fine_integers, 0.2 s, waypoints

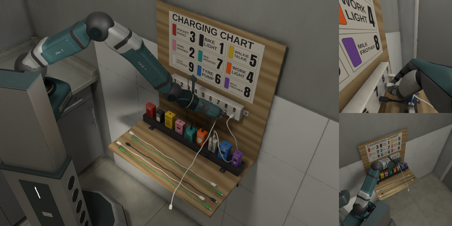R 174 -723 1067, 57 -47 -67, -60 -80 5, 1, tips 15 34 124, 16 56 125, 6 45 63. Base. Camera -861 -723 1989, 72 15 -67, 20 -98 0
17390,-72271,106711,25005,-8126,10807,144,1515,3406,12379,1603,5614,12527,627,4487,6251,0,0,0

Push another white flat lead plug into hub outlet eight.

17485,-72299,106656,24996,-8138,10792,0,1717,4698,11979,1802,4327,12036,618,4481,6330,45,0,-5
